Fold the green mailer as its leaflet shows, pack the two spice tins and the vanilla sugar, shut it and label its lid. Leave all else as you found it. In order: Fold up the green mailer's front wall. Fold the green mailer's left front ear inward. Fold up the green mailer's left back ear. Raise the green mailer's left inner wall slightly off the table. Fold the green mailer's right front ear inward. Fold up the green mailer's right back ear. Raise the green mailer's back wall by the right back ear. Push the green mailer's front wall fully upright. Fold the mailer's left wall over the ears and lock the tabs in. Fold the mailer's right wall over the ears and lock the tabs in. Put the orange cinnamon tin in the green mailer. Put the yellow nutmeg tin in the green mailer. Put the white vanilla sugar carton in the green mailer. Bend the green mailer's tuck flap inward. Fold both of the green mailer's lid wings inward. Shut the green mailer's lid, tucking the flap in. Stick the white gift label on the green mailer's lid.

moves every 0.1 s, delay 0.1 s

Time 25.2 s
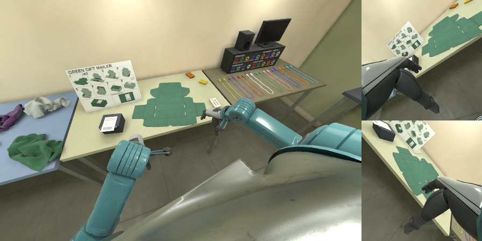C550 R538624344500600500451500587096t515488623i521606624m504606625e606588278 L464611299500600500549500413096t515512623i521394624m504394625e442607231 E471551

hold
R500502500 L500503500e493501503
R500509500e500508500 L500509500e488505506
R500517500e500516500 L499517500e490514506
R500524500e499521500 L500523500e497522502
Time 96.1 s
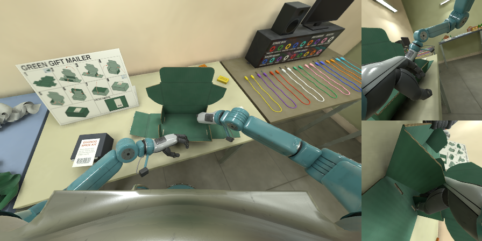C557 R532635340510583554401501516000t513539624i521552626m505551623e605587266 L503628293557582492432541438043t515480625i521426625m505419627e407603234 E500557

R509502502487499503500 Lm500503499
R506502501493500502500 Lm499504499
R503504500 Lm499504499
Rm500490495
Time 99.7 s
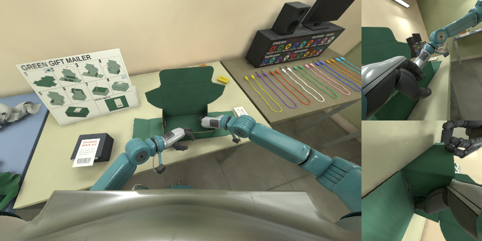C557 R534635340499565576400504495000t514539624i521551625m505551624e610586260 L509624301557582504447541426033t515476624i521430625m505427626e422609228 E500557

L472474495498493507500m500503499
L469479502497494512500t501490498i500507499m500504499
L468482506496495514500t500496500i500503500m500505500
L468484507496496513500t500495499i500504499m500503499
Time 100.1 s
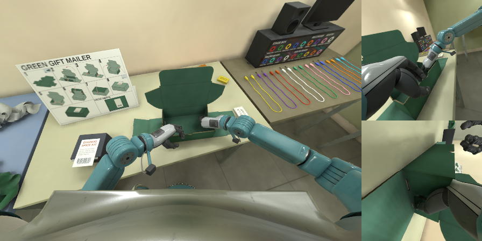C557 R534635340500565576400506496000t514539624i521551625m505551624e609587259 L497614300546588506450532419022t516470624i521435625m504432625e421608225 E500557

R503513497506500500500 L463489509496495511500t500502501i500501500m500501500e488497515
L458494511496494508500t500499500i500501500m500501500e482494508
L453499512496492504500t501491498i500506499m500504500e475491500
L450502513497492502500t499500500i500499500m499500500e472489495
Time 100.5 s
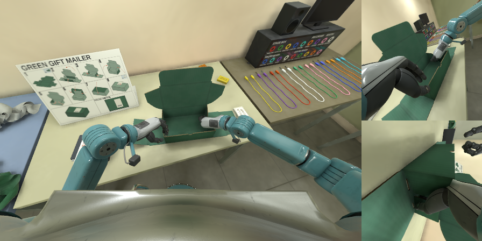C557 R534636340501566576400506496000t514539624i521551625m505551624e609587259 L480611303534594504453520414018t515469624i521437625m504435625e416607231 E500557

L450504514497491501500t500494498i500504499m500502499
L450505515497491501500t499505501i500497501m500500501
L450506515497491501500
L450508515497492500500
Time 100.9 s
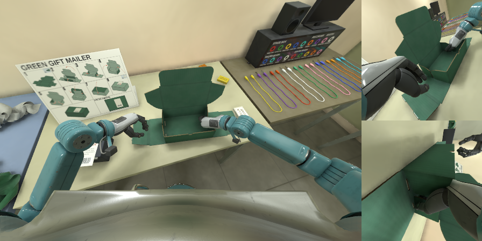C557 R534635340501566576400506496000t514539624i521551625m505551624e609587259 L459612309532595504464516408014t515466623i521439625m504437625e405602228 E500557

L453514516497492496500t500502501e487490489
L455522517498493492500e493494488
L456526517499493491500e496496491
L459525516499494491500
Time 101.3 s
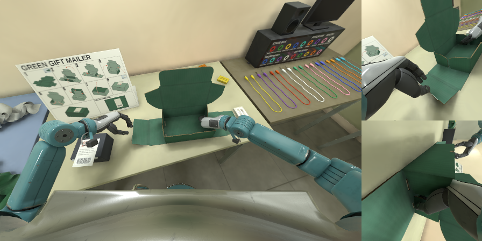C557 R534635340501566576400506496000t514539624i521551625m505551624e609587259 L439619315539592504475515404018t515470624i521437625m504437626e398597224 E500557

L474516511499496494500
hold
hold
hold
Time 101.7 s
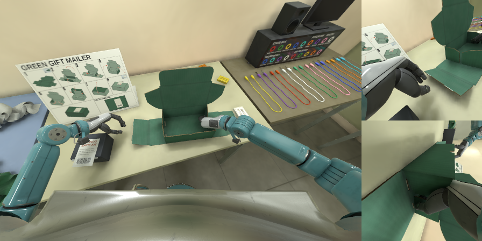C557 R534635340501565576400506496000t514539624i521551625m505551624e609587259 L430624319545589505481515403018t515470624i521437625m504437626e397596223 E500557

hold
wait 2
L502500501
hold
hold
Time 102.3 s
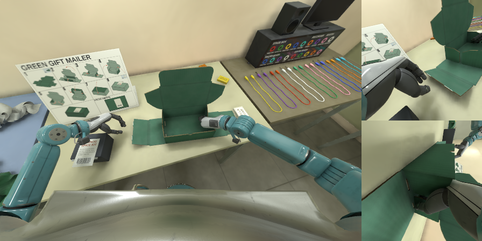C557 R534635340501566576400506496000t514539624i521551625m505551624e609587259 L430624319545589505481515403018t515470624i521437625m504437626e397597223 E500557

hold
R504512497507500500500 L504517499500498497500
R504510497509500501500 L510532499501497495500
L522528501501498496500
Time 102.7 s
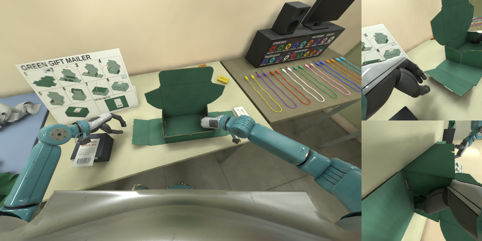C557 R534635340501565576400506496000t514539624i521551625m505551624e609587259 L431626319546588506482516403018t515470624i521437625m504437626e398597222 E500557

L531513505
L537502506
L538497505
L537490506501502500500
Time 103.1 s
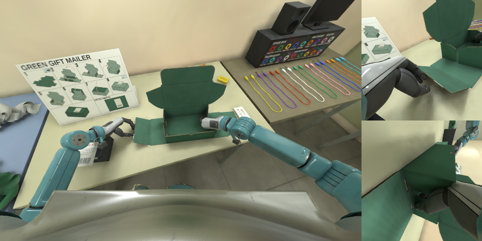C557 R535635340501563577400505496000t515539625i521551626m505550624e610588258 L442634320549587507485517403018t515470624i521438625m504437626e406602222 E500557

L533484506502504500500e515508512
L527478505504508501500
L523475504506512501500t500501500i501497500m500499499
L521477503508515501500
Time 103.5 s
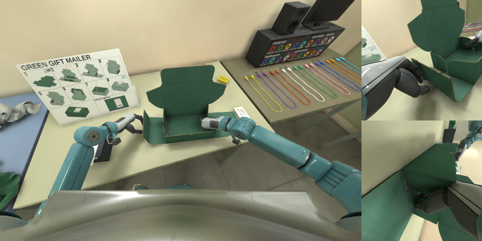C557 R535635340501563578400505496000t515539625i521551626m505550624e609588257 L456627322549587508479520404017t515470624i520438625m504437626e412605227 E500557

L520482502509517501500t500502500i501494501m500498500
L517488502510517501500t500503500i501494501m500497500
L515492502510517500500i501494501
L513495502509517499500t501503500i501493501m500497500
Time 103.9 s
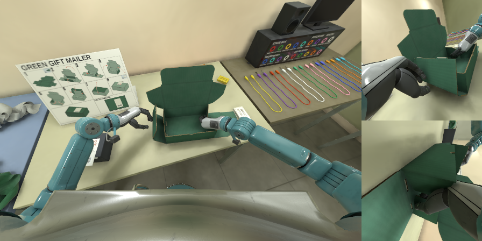C557 R535635340500563578400505496000t515539625i521551626m505550624e610588257 L463619323549587508459531415022t515471624i521435625m504435625e408604234 E500557

L511497502508515499500
L507499502506510499500
Lt500501500i500499500
hold
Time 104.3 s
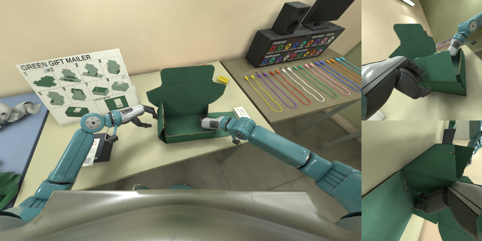C557 R535635340501563578400505496000t515539625i521551626m505550624e609588257 L467617324552585508443541429029t515474624i522429626m504432625e406602239 E500557

Li499501500
hold
Li499501500
Li500501500
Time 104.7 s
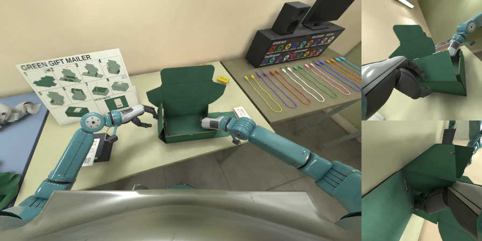C557 R535635340501563578400505496000t515539625i521551626m505550624e609588257 L467617324552585508443542429029t515475624i521430626m504432625e406602239 E500557

hold
R502512499505499500500 L503500501501503500500t500502500i500499500m500498500
R502515499503499500500 L508499502505509500500
R502516500 L511499504509514499500t500503500i500496500m500497500
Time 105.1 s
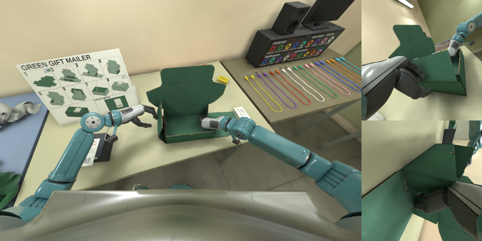C557 R535635340500563578400505496000t515539625i521551626m505550624e610588258 L468617324553585508442542430029t515475624i521431626m504431625e406602239 E500557

L512499505510516499500i501496500
R503514500504500500500 L512499505510516499500t500503500i501494500m500497500
L512499505510515500500
L512500506510515500500t500503500i500494500m500497500
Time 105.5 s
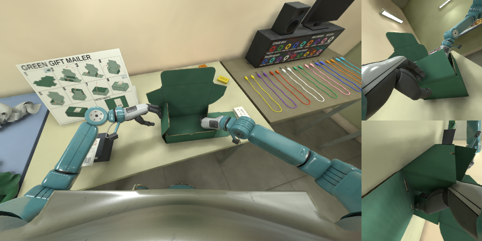C557 R534635340500565576400505496000t515539625i521552626m505550623e609587259 L472616326555583508430551450035t515478624i521428625m504428625e407601246 E500557

L512501506510515500500t500503500i500495500
L513502506510515500500t500503500i500495500m500497500
L517505507510515501500
L517508506510511504500m500499500
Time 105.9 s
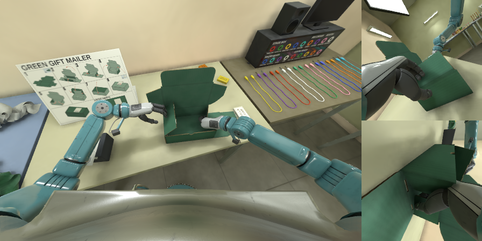C557 R534635340500565576400505496000t515539625i521552626m505550623e609587259 L477616328557582508422557475042t515481624i521423625m504425625e410601254 E500557

L514510503510503509500i500501500
L509511500511496512500t500499500i500504500m500500501
L506512499511493513500i500505500
L504512499511493512500t501493499i500503500m500501500
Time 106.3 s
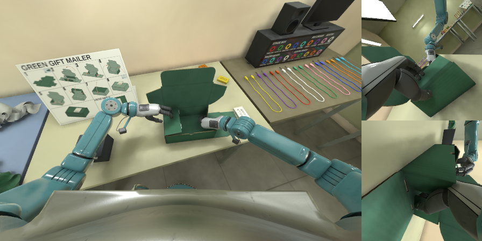C557 R534635340500565576400505496000t515539625i521552626m505550623e609587259 L482619329549585517415551489043t515482624i521422625m504426625e412601257 E500557

L502511499512493512500t501492499m500502500
L501511498513493512500t500493499i500502500m500503500
L501511498513494512500i500503500
L501512499513495512500t500497500i500504500m500503500e506506483
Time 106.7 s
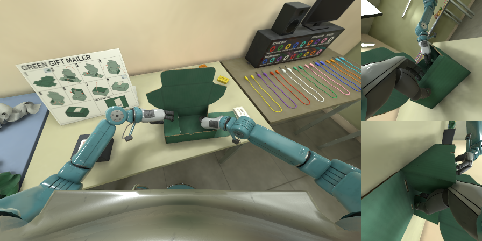C557 R534635340500565576400505496000t515539625i521552626m505550623e609587259 L483623329532588536408538488035t515476624i521425625m504427625e411603251 E500557

L500512499513495512500i500504500
L500512498514495512500t501497500i500504500m500502500
R503514500 L500512498514496512500t500496500m500502500
L500512499514497512500t500495499i500504499m500503499
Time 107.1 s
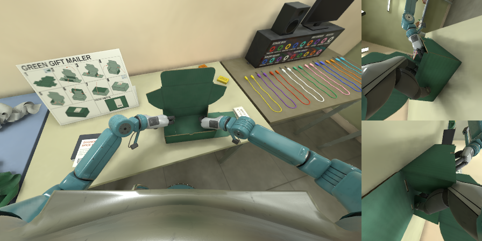C557 R534636340500565576400505496000t515539625i521552626m505550623e609587259 L482627328514583554404524488029t515473624i521427625m504430625e414605244 E500557

L500511499514497512500t500495499i500505499m500503499
L499509500512497509500t501494499i500506499m500503499
L498504501506498505500m500503500
L498502502t501494499i500506499m500503500
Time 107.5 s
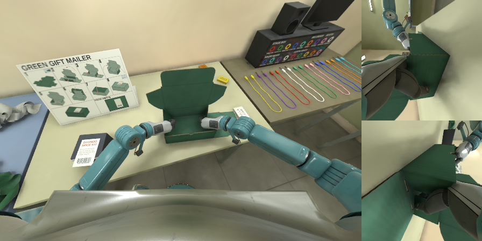C557 R534636340500565576400505496000t515539625i521552626m505550623e609587259 L482630328499571570402512487023t515468623i521430625m504432624e417607236 E500557

L498502503t501494498i500508498m500505499
Lt501493498i500509499
Lt501492498m500505499
Lt501491497i499509498m500505498
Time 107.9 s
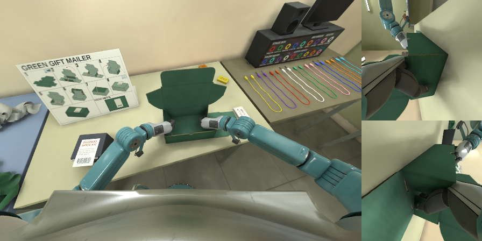C557 R534636340500565576400505496000t515539625i521552626m505550623e609587259 L481630328498570571401511487020t515467623i521431625m504434625e418607236 E500557

Lt501489497i499510497m501506498
Lt502488496i499511497m501507498
Lt502487496i500511497
Lt502486496i500512497
